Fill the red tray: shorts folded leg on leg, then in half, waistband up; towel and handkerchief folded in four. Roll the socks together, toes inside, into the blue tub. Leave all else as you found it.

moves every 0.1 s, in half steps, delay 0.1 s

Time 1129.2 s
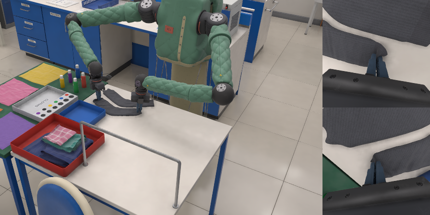C534 R413808727506600493563491423002e358719840 L479808696491600499599509511004e593734637

R505470504 L504470505
R504466505 L504466505
R505466506 L505466506
R507466510 L507468510
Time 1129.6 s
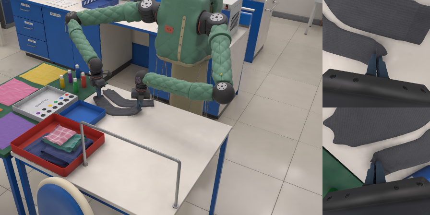C534 R413802728506600493563491423002e358717842 L479802697491600499599509511004e593731636

R511468514 L511468514e496484495
R512470519 L513470518
R512472519 L513472518
R510478517 L512478516
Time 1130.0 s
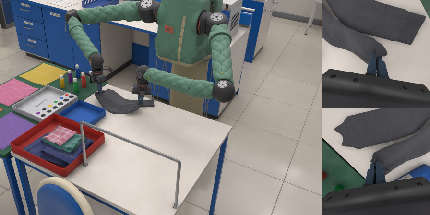C534 R415796731506600493563491423002e358714845 L481796700491600499599509511004e593728636

R510482513 L510484513
R507488510 L508490511
R504492505 L505494506
hold
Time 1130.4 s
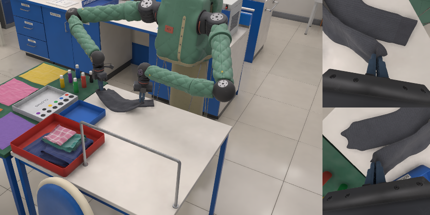C534 R416794733506600493563491423002e358713847 L483794702491600499599509511004e593728635

hold
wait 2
R504498502
hold
hold
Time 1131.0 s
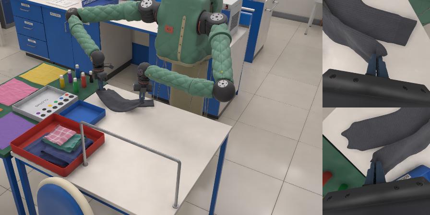C534 R416794733506600493563491423002e358713847 L482794702491600499599509511004e593728635

hold
R504490502 L502490503
R506484505 L504484505
R506476508 L506476508
R507472512 L508472511
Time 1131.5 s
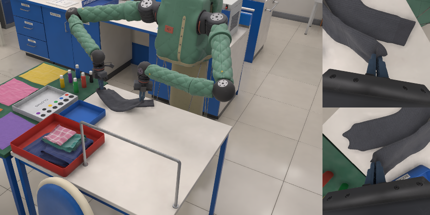C534 R417790734506600493563491423002e358712848 L483790703491600499599509511004e593727635

R509470516 L511472514
R512474516 L513476518e493488498
R514484519 L513486520
R514496522 L515496524
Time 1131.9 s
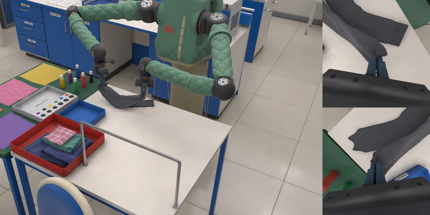C534 R419786737506600493563491423002e358710851 L485786706491600499599509511004e592725635

R516504528 L516504528
R517508530 L517508530
R517512530 L519514528
R517516527 L517516527
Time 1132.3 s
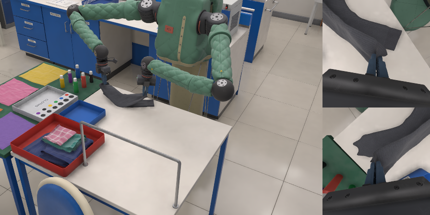C534 R422789744506600493563491423002e359709855 L488789713491600499599509511004e592728635

R514518522 L514518522
R512522519 L512522519e495514504
R512526516e500504497 L512526516e498514504
R511528514 L511528514e499518506
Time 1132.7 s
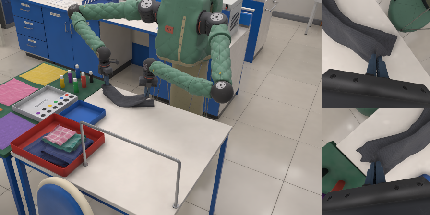C534 R424794747506600493563491423002e360710857 L490794716491600499599509511004e591731636

R511528514 L511528514
R511528514 L511530514
R510528513 L508530514
R508528511 L507528512
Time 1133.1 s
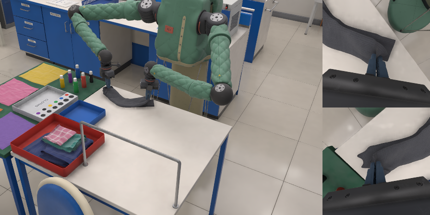C534 R426801750506600493563491423002e360712857 L492801719491600499599509511004e592736638

R507524510 L508524511
R506520508 L507522510
R508516507 L505516506
R505510504 L504510505
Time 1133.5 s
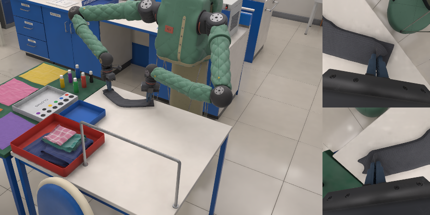C534 R427806752506600493563491423002e360714857 L493806721491600499599509511004e592740639

R502502503
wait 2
R503498500
R503498500500500500510
R501498502498500501504 L503498500
